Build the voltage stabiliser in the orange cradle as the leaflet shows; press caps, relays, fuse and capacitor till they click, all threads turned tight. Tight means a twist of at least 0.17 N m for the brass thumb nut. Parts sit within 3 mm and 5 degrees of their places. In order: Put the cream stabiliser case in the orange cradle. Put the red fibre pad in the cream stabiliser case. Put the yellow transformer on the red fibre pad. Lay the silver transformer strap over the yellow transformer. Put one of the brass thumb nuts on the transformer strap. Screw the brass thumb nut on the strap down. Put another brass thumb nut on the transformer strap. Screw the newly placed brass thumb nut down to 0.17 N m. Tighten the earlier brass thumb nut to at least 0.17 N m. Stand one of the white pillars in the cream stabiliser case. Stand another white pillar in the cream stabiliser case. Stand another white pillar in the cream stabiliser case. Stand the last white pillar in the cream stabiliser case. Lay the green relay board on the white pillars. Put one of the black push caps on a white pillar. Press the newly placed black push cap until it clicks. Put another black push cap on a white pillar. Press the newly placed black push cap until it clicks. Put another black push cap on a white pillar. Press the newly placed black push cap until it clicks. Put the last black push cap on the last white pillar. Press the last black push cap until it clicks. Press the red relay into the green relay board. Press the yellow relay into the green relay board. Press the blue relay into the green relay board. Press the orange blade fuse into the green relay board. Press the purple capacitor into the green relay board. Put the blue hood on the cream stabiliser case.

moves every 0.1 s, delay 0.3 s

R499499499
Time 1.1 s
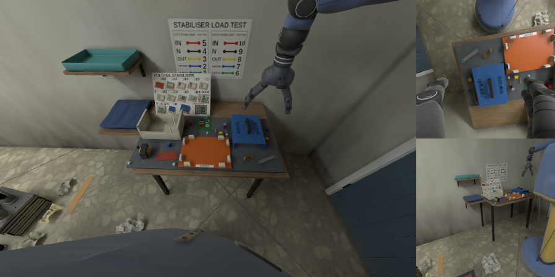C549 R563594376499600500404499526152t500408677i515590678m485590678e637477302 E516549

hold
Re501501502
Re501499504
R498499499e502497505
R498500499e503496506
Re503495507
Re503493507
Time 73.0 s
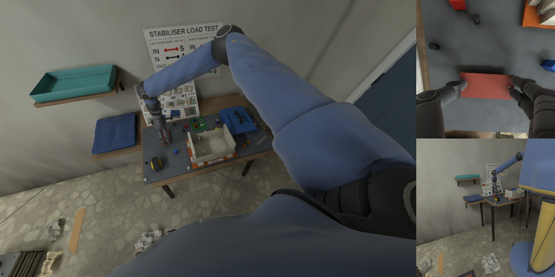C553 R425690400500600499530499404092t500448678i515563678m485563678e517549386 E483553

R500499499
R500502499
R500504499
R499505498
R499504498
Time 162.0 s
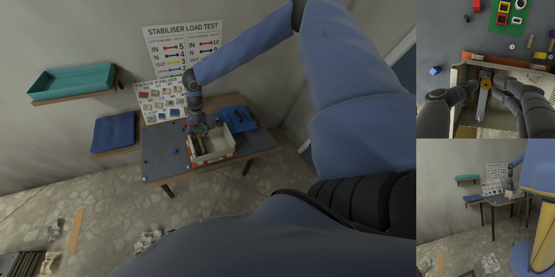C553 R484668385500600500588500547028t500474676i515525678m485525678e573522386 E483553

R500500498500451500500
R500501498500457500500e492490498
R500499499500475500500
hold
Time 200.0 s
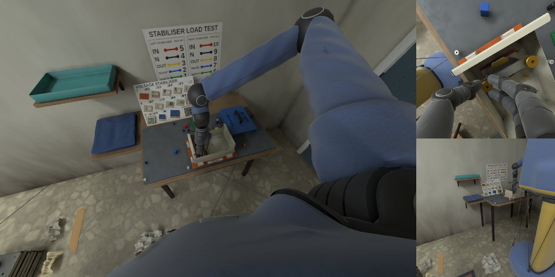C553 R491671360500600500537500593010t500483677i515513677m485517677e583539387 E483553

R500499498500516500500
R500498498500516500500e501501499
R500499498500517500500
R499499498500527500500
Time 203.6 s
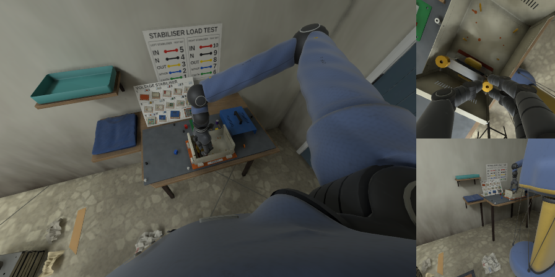C553 R491674361500600500569500428010t500483676i515513677m485517677e585548387 E483553

R498498498500513501500
R498498498500513501500
R497499498500509500500
hold
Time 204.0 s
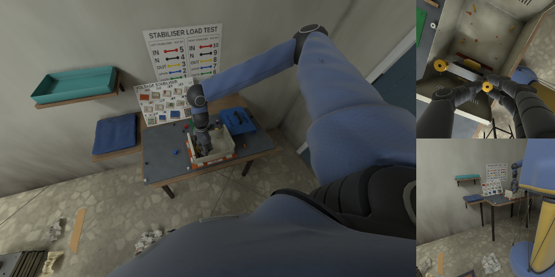C553 R491674361501600500561500421010t500483676i515513677m485517677e585549387 E483553

hold
R497498498500506501500
R497498498500511501500
R498499498500513500500e498491500
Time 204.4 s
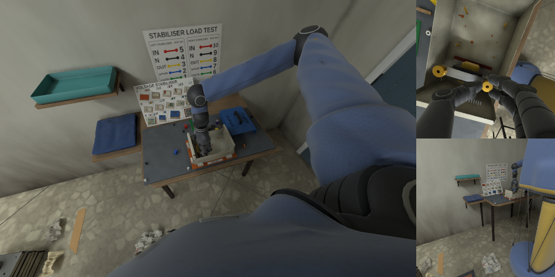C553 R491674361501600500553500415010t500483676i515514677m485517677e585550387 E483553

R498499498500513500500e495484500
R497498498500509500500
hold
hold
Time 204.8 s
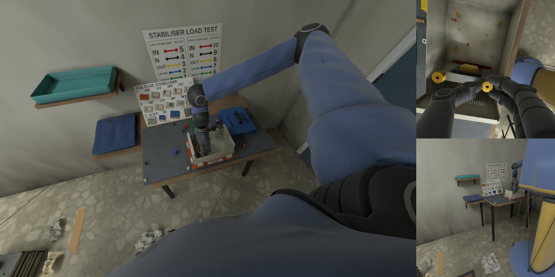C553 R491673361501600500540500408010t500483676i515513677m485517677e585548387 E483553

hold
R497499498501505501500
R497499498501511500500
R497498498500514500500
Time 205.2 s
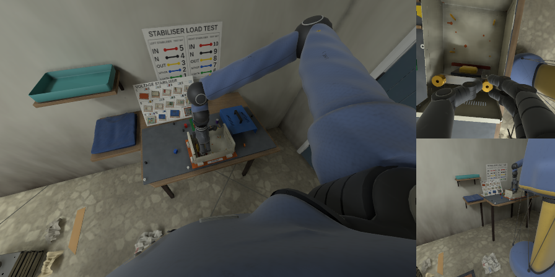C553 R491671361501600500534499406010t500483676i515513677m485517677e584543387 E483553

R497498498500513500500
R497499498500508501500
hold
hold
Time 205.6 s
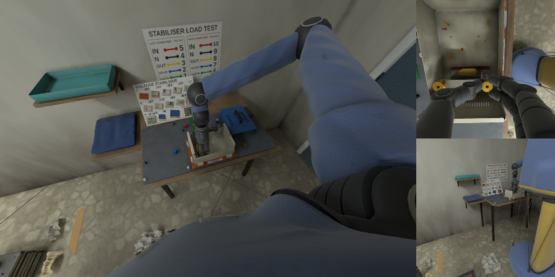C553 R491671361501600500520500402010t500483676i515513677m485517677e585544387 E483553

R497498499t500515494i500491497m500487495
R497497499500499500500t500505498i500497499m500495498
R497497498500494500500t500499500i500501500m500501500
R497497498500487500500t500498500i500502500m500502500
R497497499500476500500t500497500i500503500m500503500e501495500
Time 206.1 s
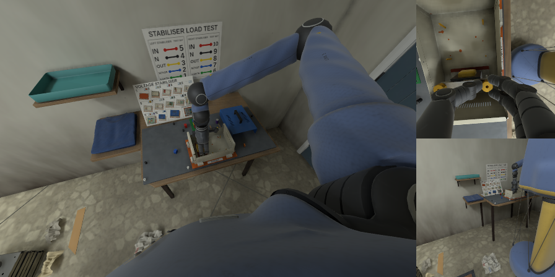C553 R491671361500600500515500401010t500483677i515514677m485517677e585545387 E483553

R498497499500465500500t500496500i500503500m500504500
R498497498500456501500t500493499i500508499m500507500
R499497498500452501500t500495500i500508499m500507501e502492499
R500498498500451500500t500497500i500507499m500503501
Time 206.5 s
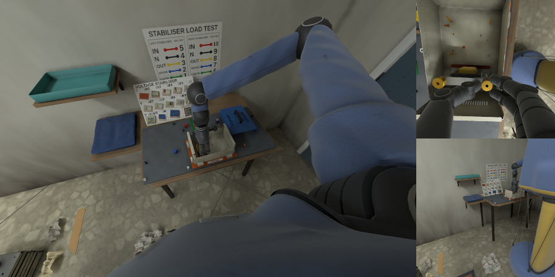C553 R491671361501600500534499406016t500480677i515517678m485519677e585544387 E483553

R500498498500450500500i500502500
R499499497500451500500m500499500e502495500
R499499497500451500500
R500499497500451500500e499495499
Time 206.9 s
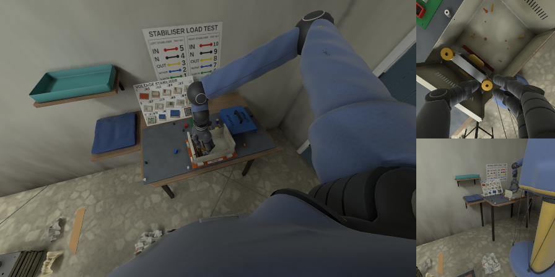C553 R491670361500600500585500448029t500474677i515526678m485526678e583540387 E483553

R500499498500450500500
R500499498500450501500e502493499
R500499498500451500500t500499500
R500500498500451500500
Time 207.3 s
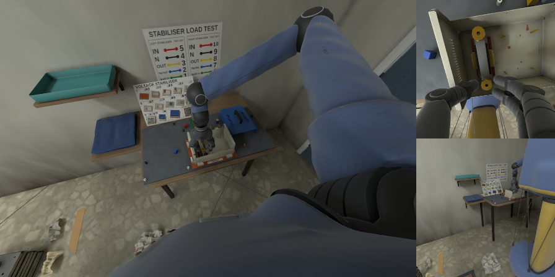C553 R491670360500600500598500518029t500474677i515526678m485526678e582537387 E483553

R499501498500451500500
R500500499500451500500e500494499
R501500498500451500500
R500500498500464500500
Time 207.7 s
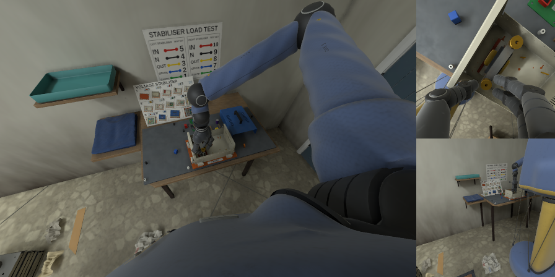C553 R491671360500600500561500579029t500474677i515526678m485526678e581535387 E483553

R499499499500483500500
hold
R500499499
hold
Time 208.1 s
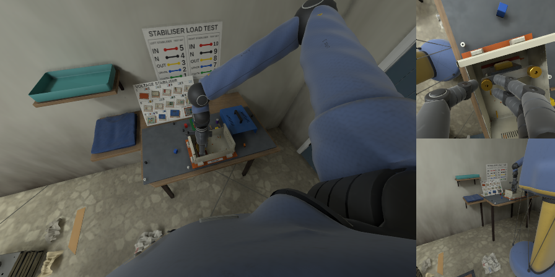C553 R491671360500600500499500600030t500473677i515526678m485526678e580532387 E483553

hold
hold
hold
hold
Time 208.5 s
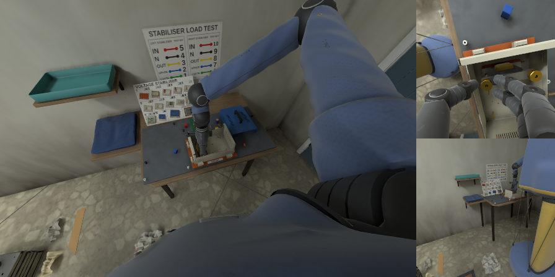C553 R491671360500600500496500600030t500473677i515526678m485526678e580532387 E483553

Rt500505500i500496500m500495500
hold
R500499499500501500500t500505500i500496500m500495500
Rt500505500i500496500m500495500
R499499499500503500500t500505500i500496500m500495500
R499499499500507500500t500499500i500496500m500495500
R499499499500514500500t500499500i500496501m500495500e503501500
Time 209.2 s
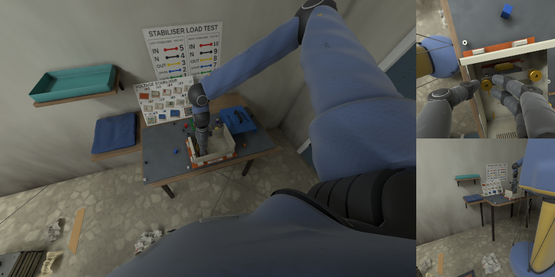C553 R492671360500600500496500600021t500478677i515522678m485521678e580532387 E483553

R498499499500529500500t500503499i500501500m500499500
R498499498500542500500t500513496i500496498m500495498
R498500498500548500500t500520492i500490495m500489495e503509499
R498499500501549499500t500522490i500485494m500484493
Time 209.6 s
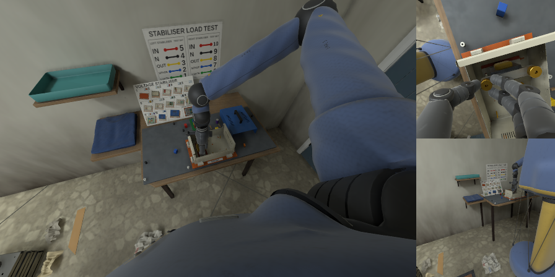C553 R492672360500600500507500600016t500478677i515518678m485516678e581533387 E483553

R498498500500550499500
R498498501500549500500i500485495
R499498501501548500500e507506500
R499498501501549500500m500484494
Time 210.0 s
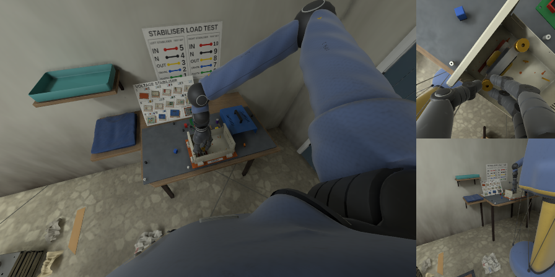C553 R491671360500600500567500574012t500482676i515518677m485516678e581535387 E483553

R499498501500549500500
R500498501500550500500e508506499
R500498501501550499500
R500498501501549499500
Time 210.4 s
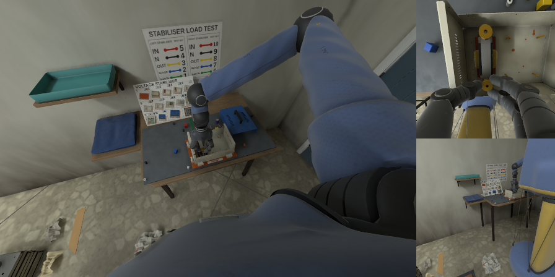C553 R491672360500600500599500512011t500482676i515517677m485516678e582539388 E483553

R500498500500549500500
R501498500500548500500e507508498
R501498500500549500500
R501498500501549499500e504507499
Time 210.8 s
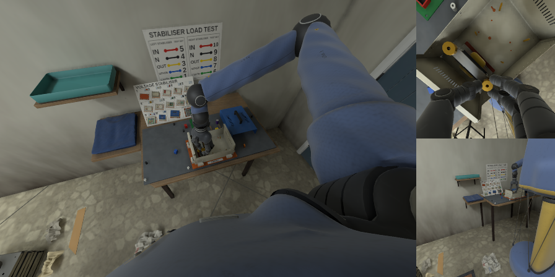C553 R491673361500600500581500442011t500483676i515517677m485516678e583543388 E483553

R501498499501549499500
R500498499500548500500e505506498
R500498499500534500500
R500498499500516500500
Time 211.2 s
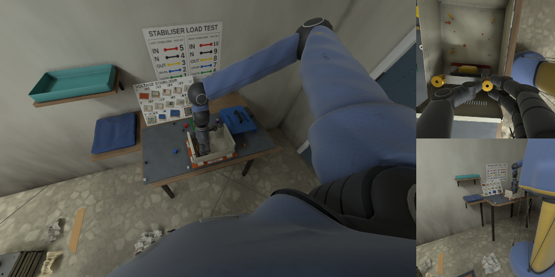C553 R491671361500600500523500403011t500483676i515517677m485516678e586545387 E483553

Rt500519491m500485493
Rt500514495i500490496m500489495
Rt500512496i500491497m500490496
Rt500506498i500496499m500495499
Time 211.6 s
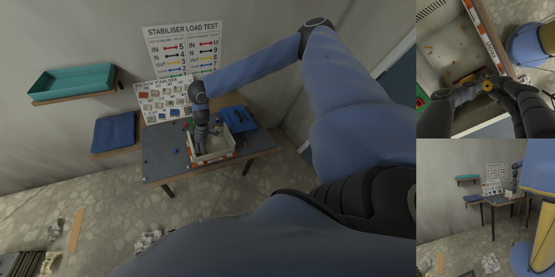C553 R491670361500600500474500403011t500483676i515517678m485515678e587545387 E483553

Rt500500499i500501500m500500501
R499498499501495500500t500499500i500501500m500501500
R499498499501490500500t500498499i500502499m500502499
R499498499500479500500t500497499i500503499m500504499
R499498499500468500500t500494500i500506500m500508500
R499498498500459500500m500507500e500493500
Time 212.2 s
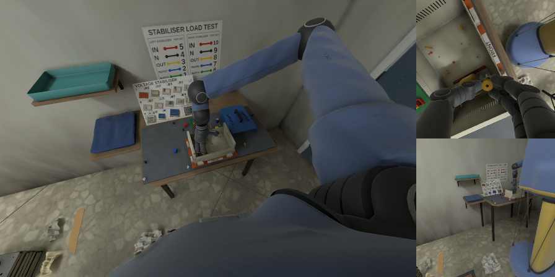C553 R491670361500600500477500403015t500481676i515519678m485517679e587545387 E483553

R499498498500454500500t500496501i500503501
R499497498500451500500m500501500
R499498498500450500500e498495499
R499497498500451500500
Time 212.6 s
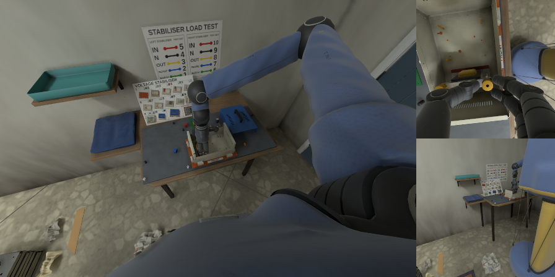C553 R491670361500600500519500402026t500476676i515524678m485524678e586543387 E483553

R499497498500451500500
R499498497500451500500e500493500
R500499497500451500500
R499498498500451500500
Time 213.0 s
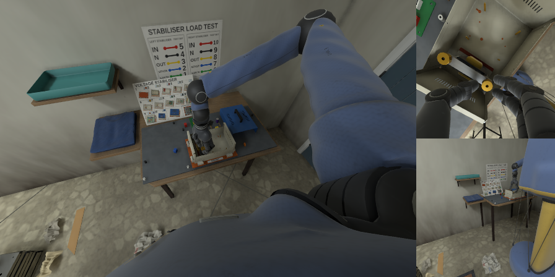C553 R491668361500600500579500439029t500474677i515525678m485525678e584539387 E483553

R500499498500452500500e500495499
R500500498500452500500
R500500497500451500500e502494500
R499500498500451500500t500499500
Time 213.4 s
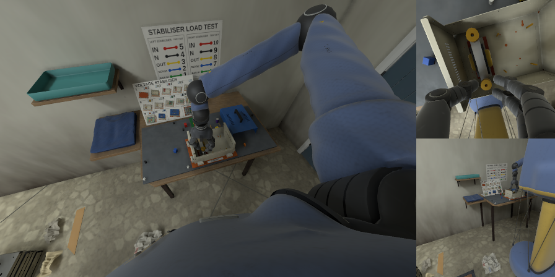C553 R491668361500600500600500507029t500474677i515525678m485525678e583537387 E483553

R500500498500451500500
R500501498500450500500e500496499
R500499499500451500500
R500500498499454500500e500494499
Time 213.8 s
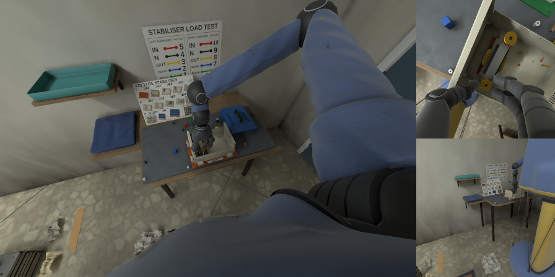C553 R491669360500600500571500571029t500474677i515525678m485525678e581534387 E483553

R500500498499470500500
R500499499500488500500
hold
hold
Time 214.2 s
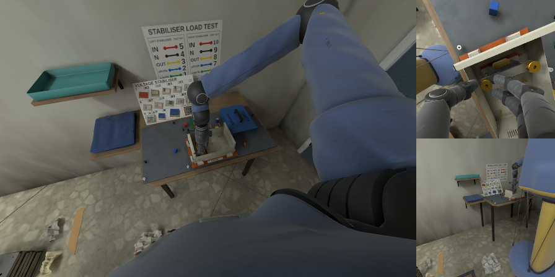C553 R491669360500600500507500600029t500473677i515525678m485525678e580531387 E483553

Rt500503500i500496500m500497500
Rt500505500i500494500m500495500
Rt500505500i500494500m500495500
R499498499500501500500t500505500i500494500m500495500
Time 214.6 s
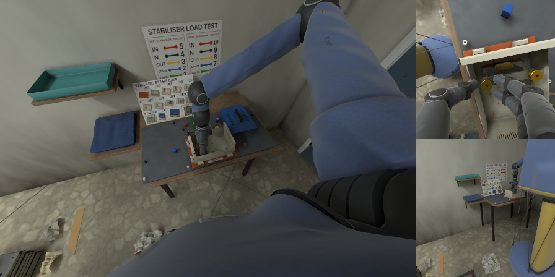C553 R492669360500600500496500600029t500473677i515525678m485525678e580530387 E483553

R499498499500502500500t500505500i500494500m500495500
R499499499501506500500t500505500i500494500m500495500
R499499499501512500500t500500499i500499499m500495500
R499499499500526500500t500499500m500495500
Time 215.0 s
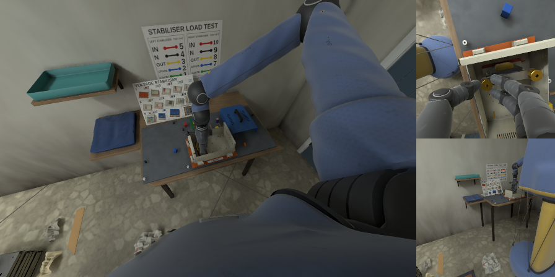C553 R492669360500600500497500600017t500479677i515518679m485519678e580531387 E483553

R498499499500540500500t500508497i500493497m500495498e504507500
R498499499500547500500t500517494i500487496m500491496
R498499499500549500500t500524490i500482494m500485493
R498499499500550500500e504508500
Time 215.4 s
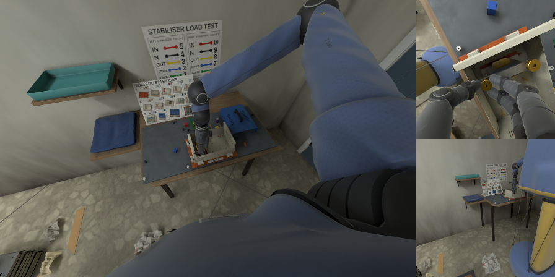C553 R491669360500600500525500597014t500479677i515517678m485515679e581532387 E483553

R498499500500549499500i500483493
R498499500500548499500m500485493
R499499500501549500500e505509499
R499499501501549500500
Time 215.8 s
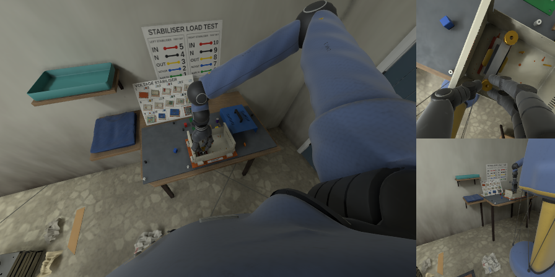C553 R491670360500600500583500556010t500482676i515515678m485515678e582535387 E483553

R499498501500550500500
R499498501500549500500e505508499
R499499501500549500500
R500498500500549500500e507505499
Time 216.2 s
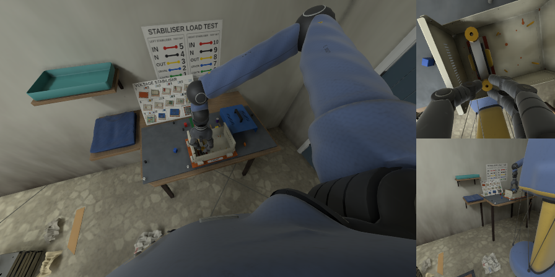C553 R491669361500600500599500488010t500482676i515515678m485515678e583538387 E483553

R500498500500550500500
R500499500501549499500
R500498500501549499500e505508499
R500498499500549500500
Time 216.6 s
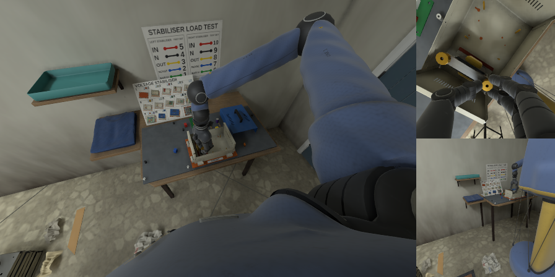C553 R491670361500600499566500425010t500483676i515515678m485515678e585542387 E483553

R500498499500549500500e508506499
R500498499500539500500
R499498499501519500500
R499498499
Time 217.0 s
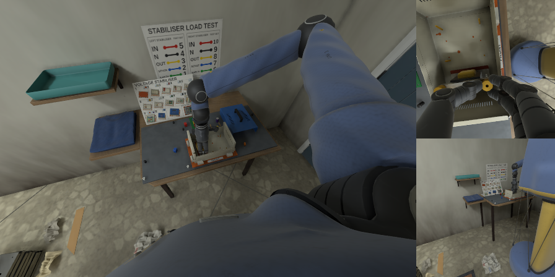C553 R491668361500600500500500400010t500483676i515516678m485515678e586543387 E483553

R499498499500500500500
hold
Rt500518492i500484494m500486494
Rt500509496i500492497m500493497
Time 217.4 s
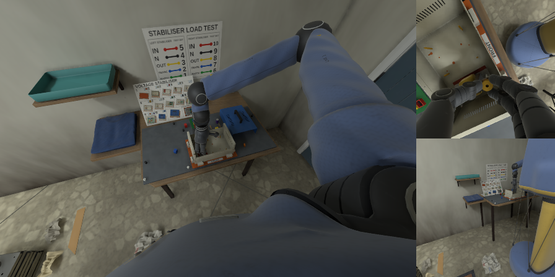C553 R492671361500600500474500403010t500483676i515516678m485515678e586547387 E483553

Rt500501500i500499500m500499500
R499499499501496500500t500499500i500501500m500501500
R499499499501491500500t500498500i500502500m500502500
R499498499500482500500t500497499i500503499m500504499
R499498499500470500500t500492500i500508500m500508500
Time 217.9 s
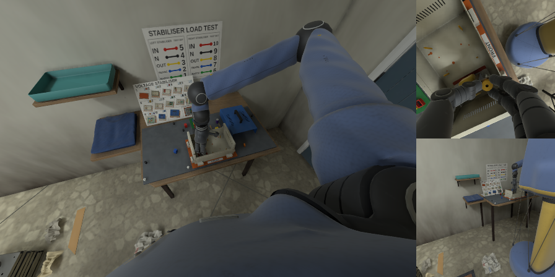C553 R491671361500600500475500403012t500482677i515517679m485516678e587547387 E483553

R499498499500461500500t500493500i500508499m500508500e502493500
R499497498500455500500t500496500i500505499m500505500
R499496498500452500500i500501500m500502500
R499498498500451500500e501493500
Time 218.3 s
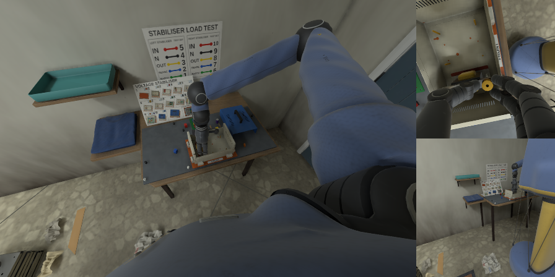C553 R491671361500600500508500400024t500476677i515523678m485522678e586546387 E483553

R499498498500451500500
R499498498500451500500
R499498498500452500500
R499498498500451500500e502493500
